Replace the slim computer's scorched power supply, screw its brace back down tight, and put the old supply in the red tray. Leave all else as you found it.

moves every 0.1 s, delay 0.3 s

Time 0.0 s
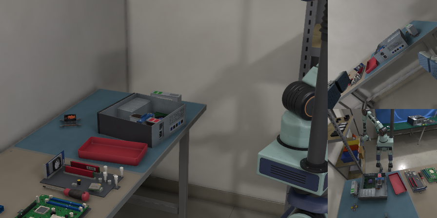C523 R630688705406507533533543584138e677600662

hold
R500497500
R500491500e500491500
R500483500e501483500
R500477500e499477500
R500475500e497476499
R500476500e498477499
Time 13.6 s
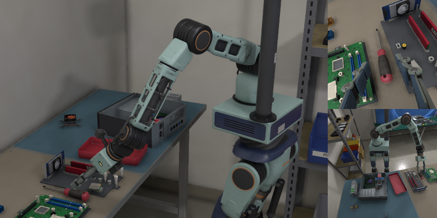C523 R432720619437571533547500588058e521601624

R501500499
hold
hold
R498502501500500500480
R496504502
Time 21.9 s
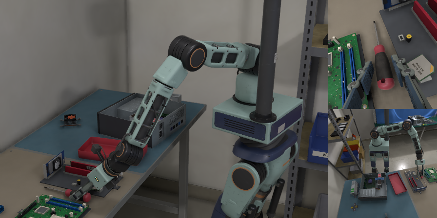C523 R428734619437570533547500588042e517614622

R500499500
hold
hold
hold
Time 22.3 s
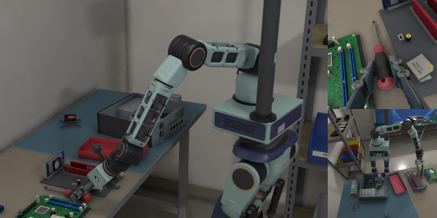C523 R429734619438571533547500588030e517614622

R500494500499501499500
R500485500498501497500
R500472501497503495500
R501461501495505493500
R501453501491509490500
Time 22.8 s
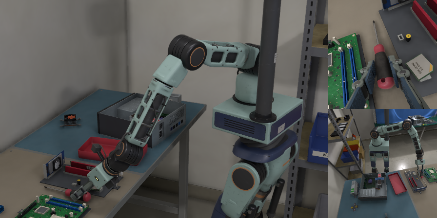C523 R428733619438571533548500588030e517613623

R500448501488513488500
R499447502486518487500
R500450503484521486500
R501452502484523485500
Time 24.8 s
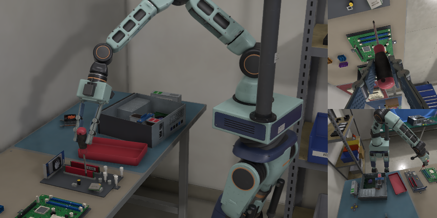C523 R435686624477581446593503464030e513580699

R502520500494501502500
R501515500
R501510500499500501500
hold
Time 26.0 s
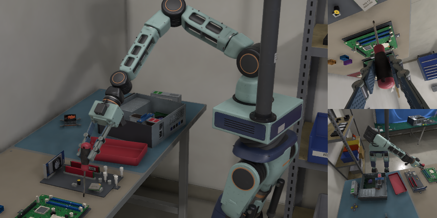C523 R437700625463564432588500453030e509603725

R498498495514499493500
R497498495515500493500
R498497494515501493500
R498497495515501493500
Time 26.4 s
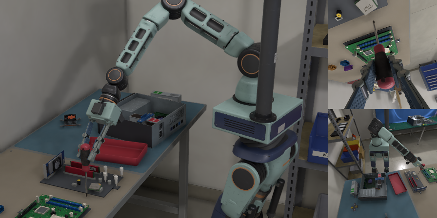C523 R436700624469573439589499453030e508594714

R497498495515500492500
R497499495515500492500
R497499494516500493500
R498500494516500493500
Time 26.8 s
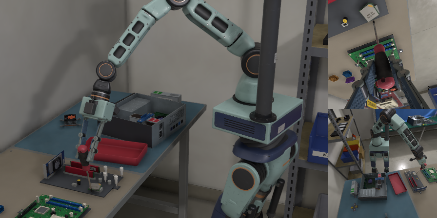C523 R435699622478588457588499453030e510582686

R498500494515500492500
R497501495515500492500
R497501494514500493500
R497501494512500495500
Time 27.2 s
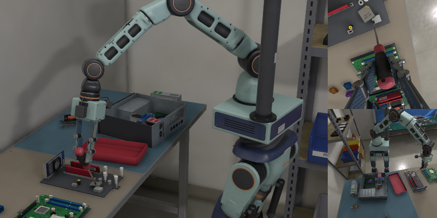C523 R434698619489597478588499453030e510583666

R498500496509500496500
hold
hold
hold
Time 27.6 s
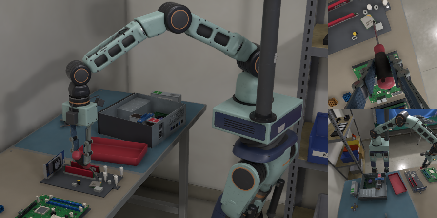C523 R432698617499600498588500453030e507593653

hold
R500499500500500500490
R500498500
R500496500499500500500
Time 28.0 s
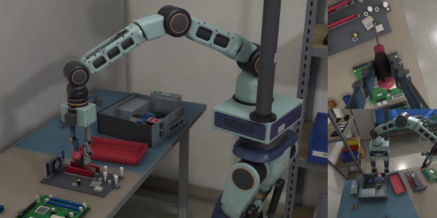C523 R432698617500600500588500453030e507596651

R500495501497500501500
R501494504493500504500e508480512
R503493506488500507500e511470522
R504493508483500509500e511467534
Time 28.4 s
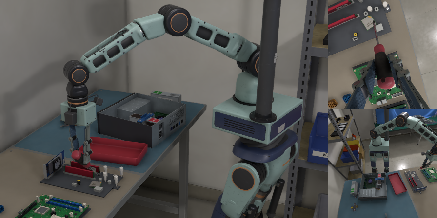C523 R432697617500600498588500453030e507595651

R504495508481500509500e509471544
R504498508480500510500e505480551
R504500508479500511500
R504502508479500511500
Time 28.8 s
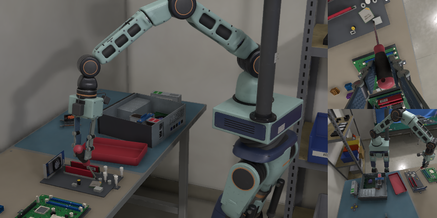C523 R434695620488597479588500453030e511584660

R503503507479500510500
R502506507480499509500
R502506507481499509500
R501506505485500508500
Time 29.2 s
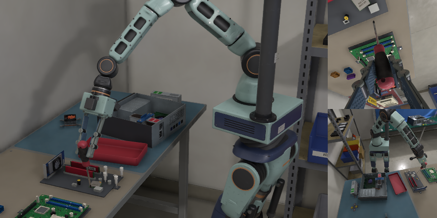C523 R436695622473584452588501452030e512579685

R500505502489500506500
R500505500494500502500
R500504500
R500503500
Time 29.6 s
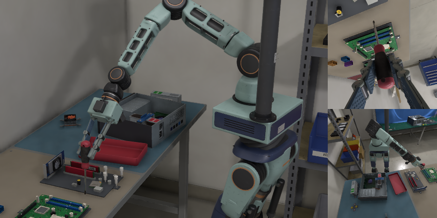C523 R437698625464566434588500453030e509595718

hold
hold
hold
hold
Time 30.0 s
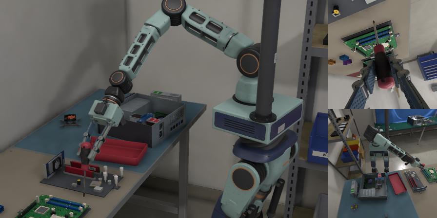C523 R437700625464564432588499453030e509602724

R500502500
R500504500
R500506500
R500506500
R500505500
R500505500
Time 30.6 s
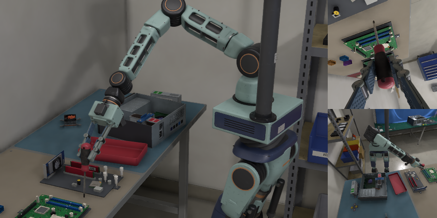C523 R437701625464564432588499453030e508603724

R500506500
R500500500
hold
hold
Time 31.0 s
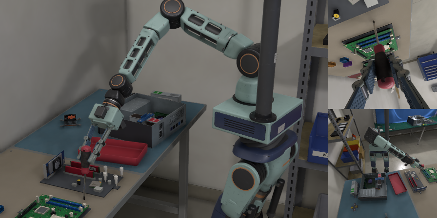C523 R437703625464564432588499453030e508605724

hold
hold
hold
R500501500500500500505
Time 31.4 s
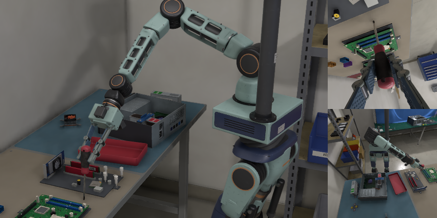C523 R436703625464564432588500453030e508605724

R500502500
R500502499503499499500
R500502498507499497500
R499503496511499494500
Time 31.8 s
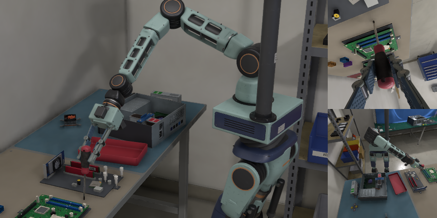C523 R437703625464563432588500453030e508605724

R499503496515500492500
R498503495516501492500
R498503495516501493500
R498503496517501492500
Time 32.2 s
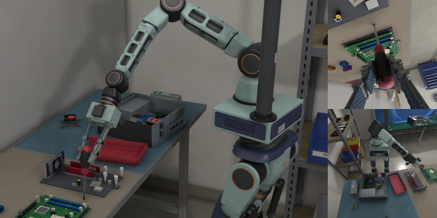C523 R436702624469572438589499454031e507597714

R498503496517501492500
R498503495517501493500
R498503496517500493500
R498503495517500492500
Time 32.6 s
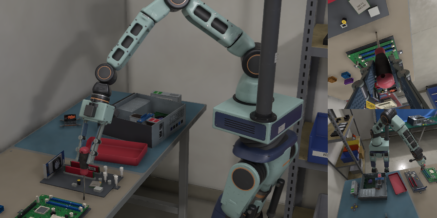C523 R435701622478587456589499454030e508583685

R498504495516501492500
R499504495517501492500
R499504495516500492500
R499505495513500493500
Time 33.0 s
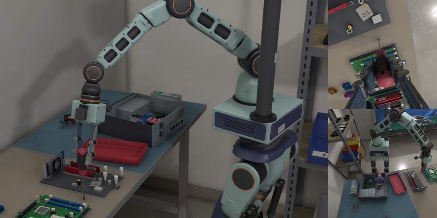C523 R433701620488597477589500454030e510584664

R499505497510500495500
R501505499506500497500
hold
hold
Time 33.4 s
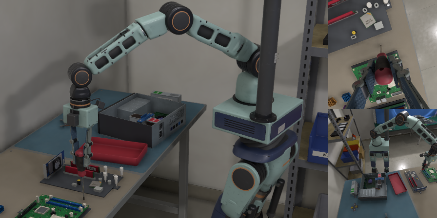C523 R432700617498600495588500453029e508593651

hold
R501505502
R502505503
R503505504
R503505504
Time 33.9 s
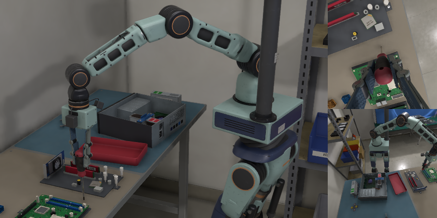C523 R432700617498600498588501453029e508596648

R503505504502500498500
R503503504502500498490
R502496502501502499500
R501486500501503499500
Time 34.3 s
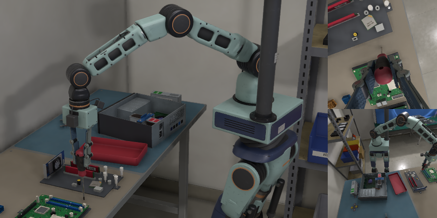C523 R433700618498600498589501453029e508595649

R499468498500505499500
R499455499500507500500
R501451504500509500500
R504454511500510500500
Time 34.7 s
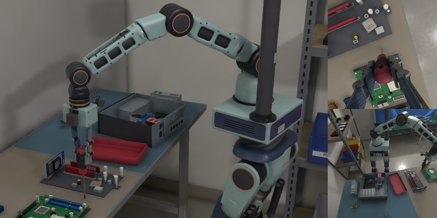C523 R433698618500600500587500451029e509594649

R509462524500511500500e517472510
R514472537500512499500e520470514
R517481545500512499500
R518486550500511499500
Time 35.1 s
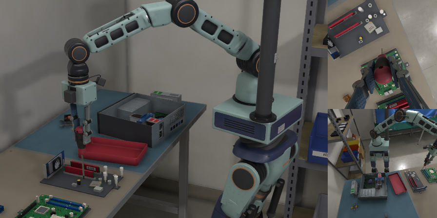C523 R434678620499600500581500441029e513586651

R519491554501511499500
R520494553501511499500
R520498555501511500500
R520499555500510500500
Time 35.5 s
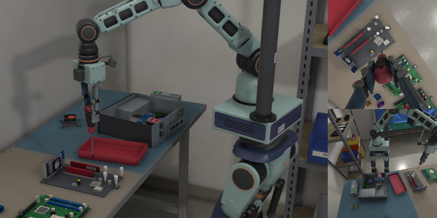C523 R441669639499600499569500427029e523572659

R520500554500510499500
R520501555501510499500
R520501554501510500500
R520501553500510500500e512492513
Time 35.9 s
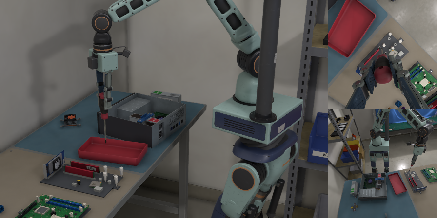C523 R450667662499600499556500417029e531563668

R520500554500510499500
R520501554501510499500
R520501555501510500500
R520501554500510500500
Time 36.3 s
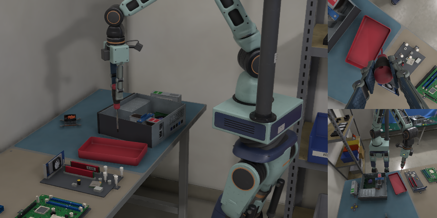C523 R459668685499600499543500410029e537559676

R520500555500511500500
R520500554501510499500
R520501554501510499500
R519501553501510500500
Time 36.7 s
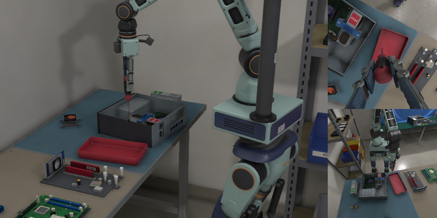C523 R468668709499600499529499404029e541557683

R518501550501509500500
R516501543500508500500
R512500532500506500500e495503508
R507500520501504500500
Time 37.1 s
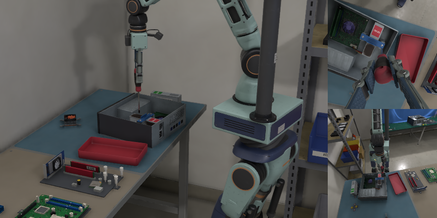C523 R477669732500600499514500401029e541557690

R503500508
hold
hold
hold
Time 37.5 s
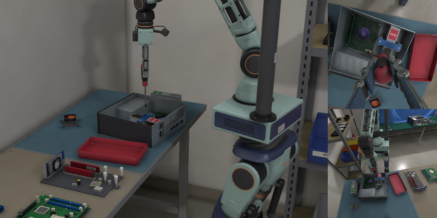C523 R482669746500600499504499400029e540558694

R500500499500508500500
R501501499500518500500
R502501500500532500500
R503502500499544500500
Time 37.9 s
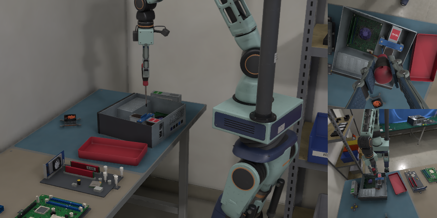C523 R482669747500600500503500400029e540558694

R504502499499550500500
R504502499500551500500
R503502499500550500500
R503502500500550500500e492504488
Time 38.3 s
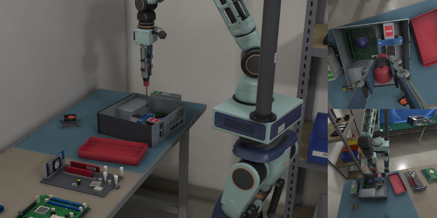C523 R483669747500600499451499413029e538558692

R504503500500552500500
R504502499500551500500
R504502499500551500500
R503502499499552500500
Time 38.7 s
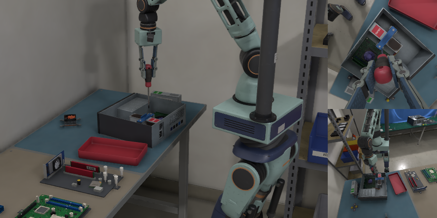C523 R485670747499600500405499470029e536559688

R503502499499552500500e488507487
R504502499500552500500
R504502499500551499500
R504502500500551499500
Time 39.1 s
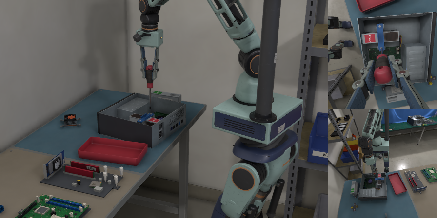C523 R486671746499600499410500544029e533561684

R503503500500551500500
R503503499500550500500e486512484
R504502499500550500500
R503502499500547500500
